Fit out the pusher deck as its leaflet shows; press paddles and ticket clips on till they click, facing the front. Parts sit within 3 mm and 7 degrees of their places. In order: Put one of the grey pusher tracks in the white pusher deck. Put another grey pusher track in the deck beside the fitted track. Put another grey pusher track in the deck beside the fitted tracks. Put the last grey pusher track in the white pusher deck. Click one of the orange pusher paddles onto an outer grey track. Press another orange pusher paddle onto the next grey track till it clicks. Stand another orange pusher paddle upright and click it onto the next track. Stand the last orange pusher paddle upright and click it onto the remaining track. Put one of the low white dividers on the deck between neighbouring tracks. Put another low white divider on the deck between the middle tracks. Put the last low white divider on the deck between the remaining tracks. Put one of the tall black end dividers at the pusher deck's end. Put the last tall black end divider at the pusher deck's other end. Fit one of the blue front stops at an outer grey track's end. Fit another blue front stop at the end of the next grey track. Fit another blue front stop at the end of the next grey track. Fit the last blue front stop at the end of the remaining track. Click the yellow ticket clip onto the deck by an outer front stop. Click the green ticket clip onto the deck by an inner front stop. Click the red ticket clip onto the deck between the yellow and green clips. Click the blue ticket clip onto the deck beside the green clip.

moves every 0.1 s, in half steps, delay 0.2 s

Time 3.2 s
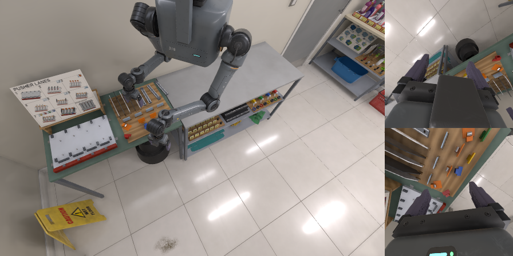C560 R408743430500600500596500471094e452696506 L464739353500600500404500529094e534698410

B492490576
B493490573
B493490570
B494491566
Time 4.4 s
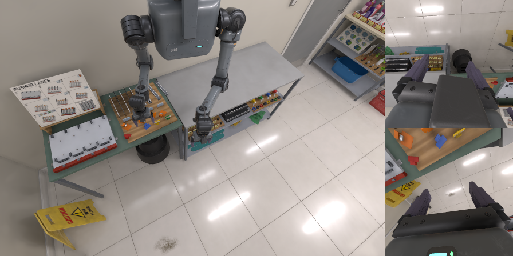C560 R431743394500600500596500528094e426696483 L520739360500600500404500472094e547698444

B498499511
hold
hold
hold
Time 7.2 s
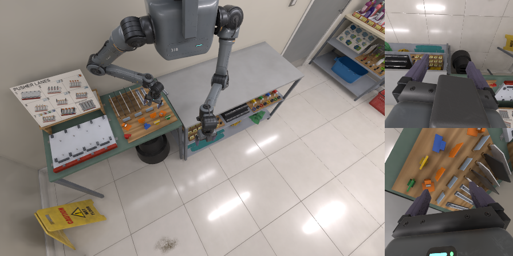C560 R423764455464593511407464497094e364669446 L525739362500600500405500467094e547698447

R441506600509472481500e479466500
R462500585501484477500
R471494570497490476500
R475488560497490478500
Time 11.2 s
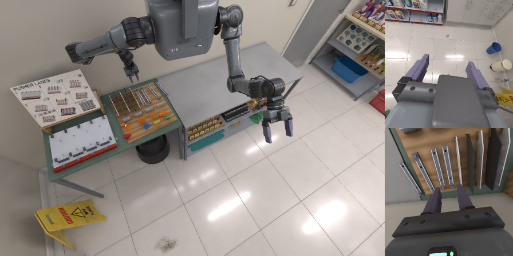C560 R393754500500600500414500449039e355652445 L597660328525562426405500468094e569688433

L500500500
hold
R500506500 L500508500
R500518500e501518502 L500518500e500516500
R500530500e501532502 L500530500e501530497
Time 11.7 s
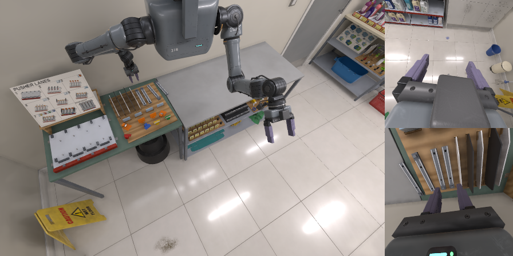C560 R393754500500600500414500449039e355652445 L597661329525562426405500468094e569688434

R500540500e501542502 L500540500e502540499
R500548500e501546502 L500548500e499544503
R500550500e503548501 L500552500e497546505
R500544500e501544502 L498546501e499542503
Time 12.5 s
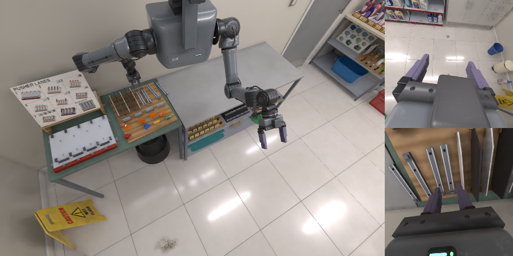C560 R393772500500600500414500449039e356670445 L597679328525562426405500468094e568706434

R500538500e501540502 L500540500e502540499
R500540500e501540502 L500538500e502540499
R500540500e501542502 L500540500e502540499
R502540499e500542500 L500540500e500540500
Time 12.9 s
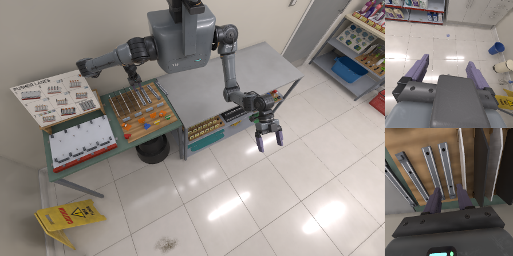C560 R393782500500600500414500449039e355680445 L597688328525562426405500468094e569715434

R500540500e500542500 L500540500e500540500
R500538500e500540500 L500538500e501538497
R500530500e498536501 L500530500e505536494
R500518500e498524501 L500518500e505524496
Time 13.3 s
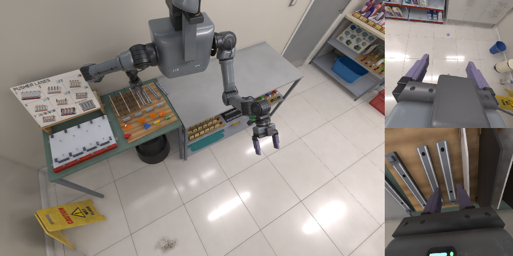C560 R393790500500600500414500449039e356689445 L597697329526562426405500467094e569724434

hold
hold
hold
hold
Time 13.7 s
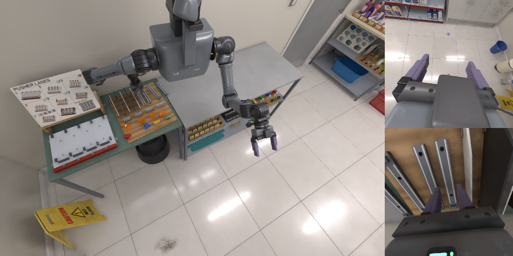C560 R393794500500600500414500449039e355692445 L597700329526562426405500467094e569727433

hold
R499518498
R499536498
R500542500499498503500
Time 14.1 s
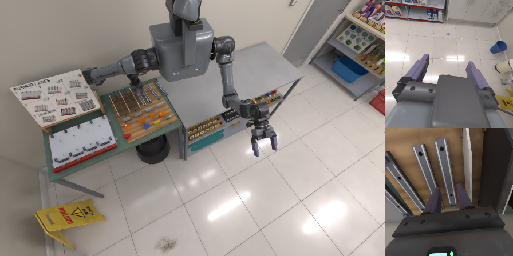C560 R393795500500600500414500449039e355692445 L597700329525562426405500468094e569727433

R500540500
R500532500500500500500
R500522500
R500512500
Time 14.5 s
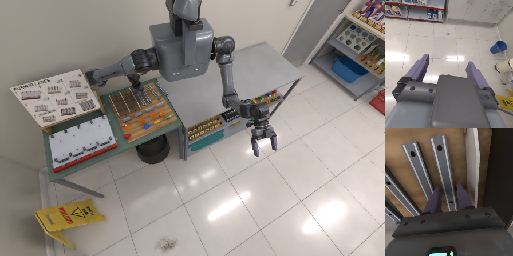C560 R393804500499600499414499448039e357696447 L597700329525562426405500468094e569727434

hold
hold
R499500498500500500461
hold
R500500500
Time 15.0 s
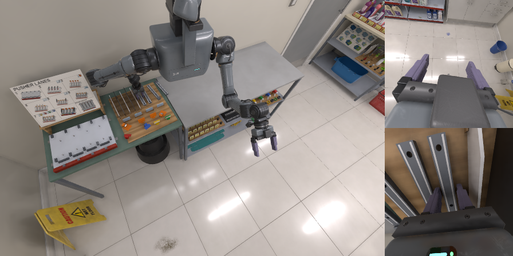C560 R393805500500600500414499448039e358697447 L597700329525562426405500468094e569727434

hold
hold
hold
hold
hold
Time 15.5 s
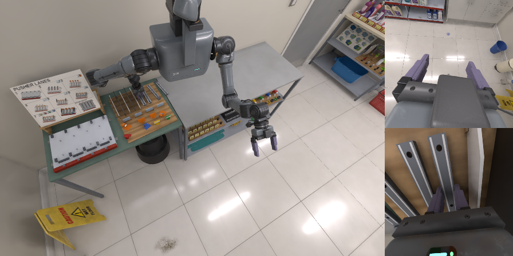C560 R393805500500600500414499448027e358697447 L597700329525562426405500468094e569727434

R500476500
R500448500
R496428495
R491420484
R477426459
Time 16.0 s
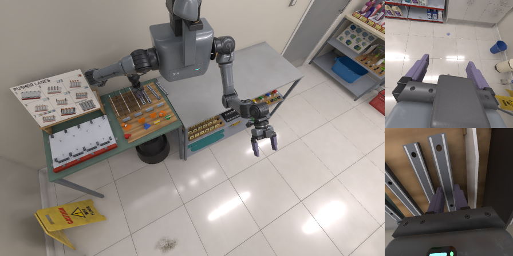C560 R393798500499600500414500448027e355692445 L597700329525562426405500468094e569727434

R461438435
R454450420498502501500
R453458416
R450462415499500503500
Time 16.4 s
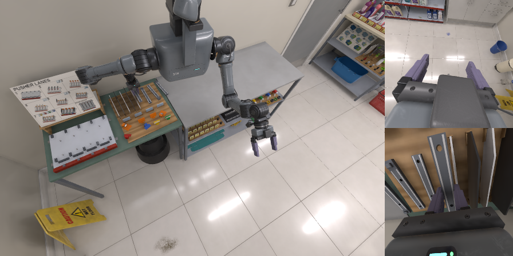C560 R387782489499600500414499449027e352677431 L597700329525562426405500468094e569727434

R450462413499500503500
R450462415
R450464415499502503500
R450464415
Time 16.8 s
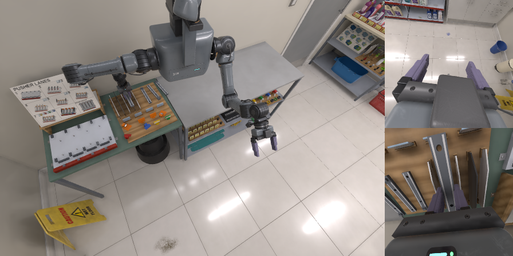C560 R376773469497600499414497449027e354656414 L597700329526562426405500467094e569727434

R450462415
R449462415499500503500
R445462417
R442462420499500503500
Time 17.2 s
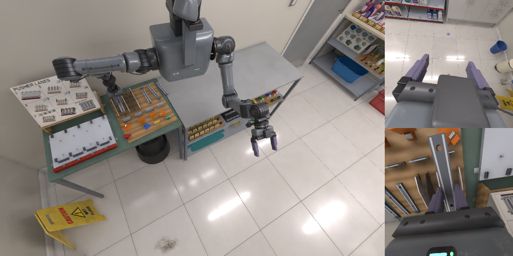C560 R364765450496600498414496450027e364637401 L597700328526562426405500467094e569727434

R436462423499502503500
R431462432499502503500
R424462438
R419462441499500503500
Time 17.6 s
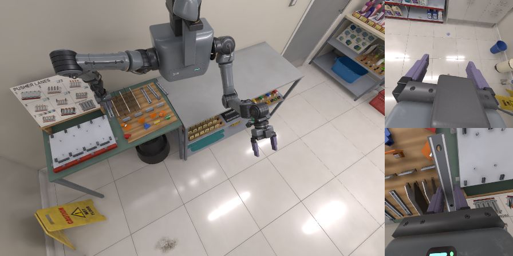C560 R351756433494600497413494451027e374624395 L597700328526562426405500468094e569727434

R418462446497500503500
R415462449497500503500
R413462450499502503500
R415462449499502503500
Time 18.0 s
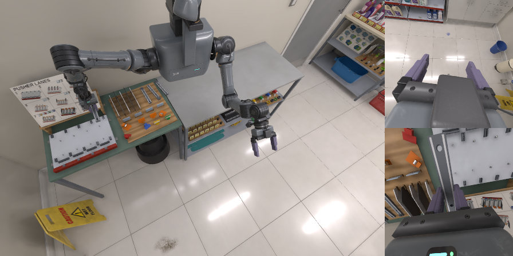C560 R333748420493600496413491451027e377620395 L597700329525562426405500468094e569727434

R415462449
R415462449499500503500
R415462449497500505500
R415462449
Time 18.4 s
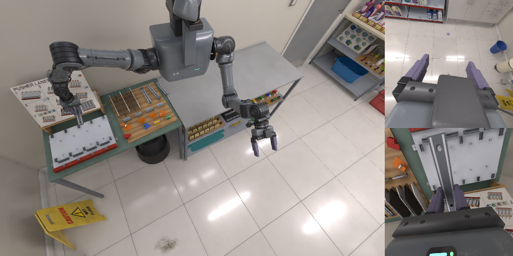C560 R314739408491600495413490452027e375620398 L597700329525562426405500468094e569727434

R416462451499502503500
R416462451499502503500
R415462449497500503500
R415464449
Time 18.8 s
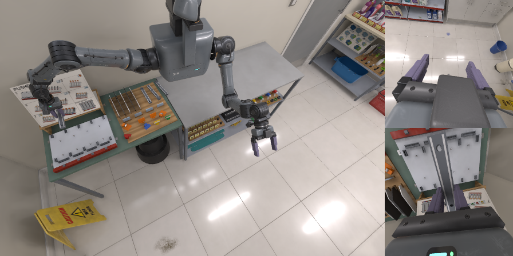C560 R295730397489599494412488453027e369624403 L597700329525562426405500468094e569727434

R415464449499500503500
R418468452
R426476458
R449498470499500503500
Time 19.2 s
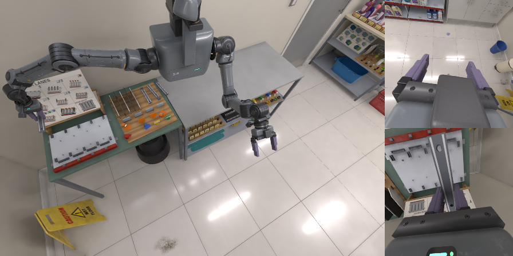C560 R276722386489599494413487453027e359637412 L597700329525562426405500468094e569727434

R473516481e488558508 L500500500
R487514492
R494504495
hold
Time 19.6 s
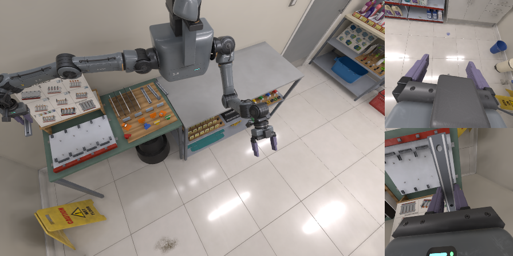C560 R267723380488599493413486453027e354651416 L597700329525562426405500468094e569727433

hold
hold
hold
hold
hold
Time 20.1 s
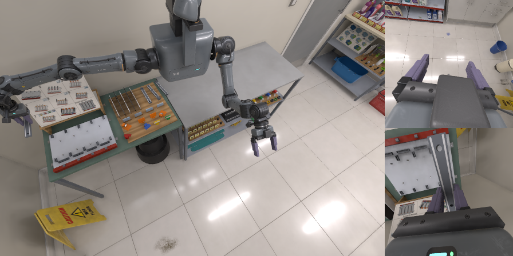C560 R266723380488599493413486453027e354651416 L597700329525562426405500468094e569727433

hold
R499500498 L500502500
R499506498e500508500 L500508500e500506500
R500516500e500516500 L500516500e502516499
R501524502e500524500 L500524500e502524499
R500530500e500530500 L500530500e502532499
R500538500e500538500 L500538500e500538500
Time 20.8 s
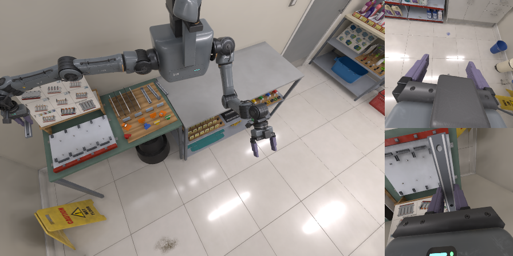C560 R266726380488599493413486453027e354655416 L597703329525562426405500468094e569731434

R500546500e500544500 L500546500e499542503
R500552500e500546500 L500552500e495544506
R500546500e500544500 L500546500e497542503
R500538500e500540500 L500538500e500540500
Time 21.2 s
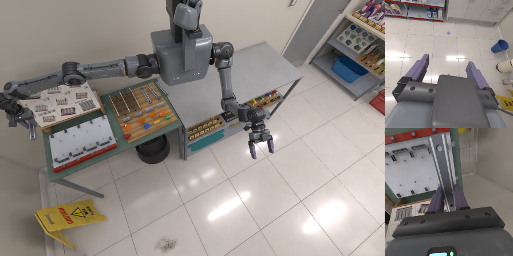C560 R266735380488599493413486453027e354664416 L597712328526562426405500467094e569740434

R499538498e500540500 L500540500e502540499
R500542500e500542500 L500542500e500542500
R500542500e500542500 L498542501e500540500
R500538500e500538500 L500538500e502538499
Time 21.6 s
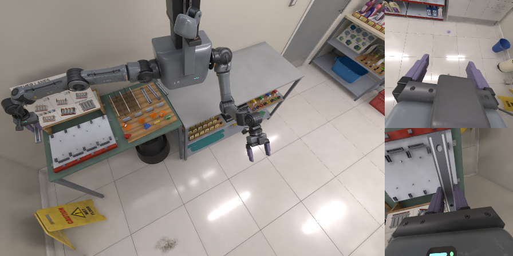C560 R266745380488599493413486453027e354674416 L597722328525562426405500468094e568749434

R498536501e500536500 L500536500e502538499
R498538501e500538500 L500540500e502540499
R500542500e500542500 L500544500e500542500
R500540500e500542500 L500540500e500540500
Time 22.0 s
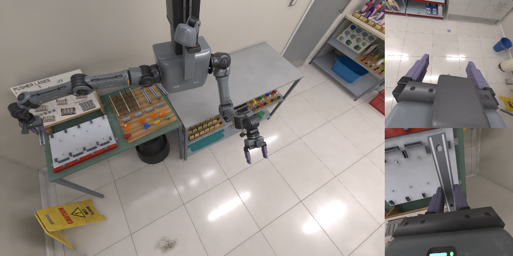C560 R266753380488599493413486453027e354683416 L597731329526562426405500467094e569758434

R500538500e500538500 L500536500e502538499
R500540500e500540500 L500540500e500540500
R500540500e500540500 L500540500e500540500
R500540500e500540500 L500540500e500540500
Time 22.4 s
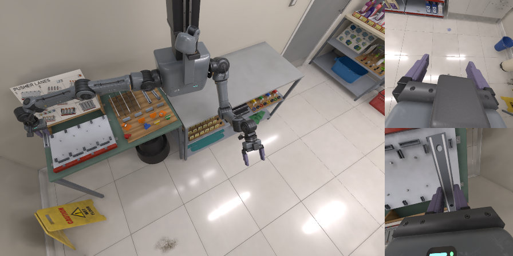C560 R266763380488599493413486453027e354692416 L597740329526562426405500467094e569767434

R500538500e500538500 L500538500e502538499
R500538500e500538500 L500540500e500538500
R500538500e500538500 L500540500e500538500
R500540500e500540500 L500540500e500540500
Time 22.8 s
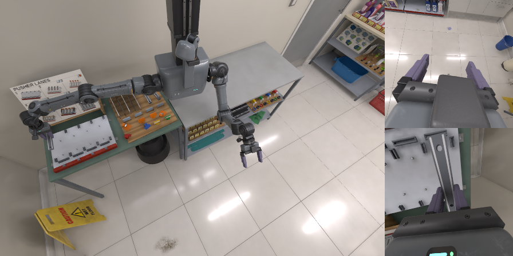C560 R266772380488599493413486453027e354701416 L597749329525562426405500468094e569776434

R500538500e500540500 L500538500e502540499
R500538500e500540500 L500538500e502540499
R500538500e500538500 L500538500e502540499
R500542500e500540500 L500542500e500540500
